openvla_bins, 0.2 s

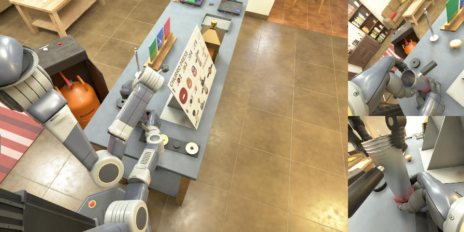R -157 13 1001, -67 -4 74, 53 -73 44, 60, tips 16 12 125, 23 87 128, 5 86 125, -10 43 56, -22 42 51. L -159 -73 878, -3 54 84, 77 55 -33, 52, tips 16 -7 124, 24 -76 125, 6 -73 125, -10 -40 66, -21 -39 59. Base. Camera 874, 3 -54 -84

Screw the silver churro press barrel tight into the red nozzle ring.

128 128 128 128 128 128 118 128 128 128 128 128 128 128 128 128 128 128 128 128 128 128 128 128 128 126 160 178 94 128 117 127 128 134 127 128 131 127 128 128 126 128 128 127 128 128 128
